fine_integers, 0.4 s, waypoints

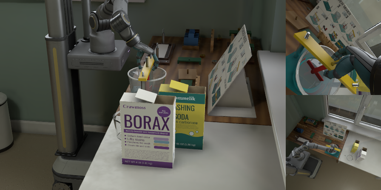R 365 -450 159, 0 0 -100, 100 1 0, 44, tips 13 11 104, 17 68 105, 3 68 105. Base. Camera 625 -2129 821, -15 89 -42, 99 16 -1
36522,-45010,15933,-22044,-22372,85,4445,1256,1090,10428,1730,6829,10480,347,6761,10508,0,0,0

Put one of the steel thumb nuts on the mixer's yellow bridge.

36452,-44953,21729,-22044,-22372,85,4433,1270,1033,10423,1728,6767,10481,349,6739,10506,1,-8,1
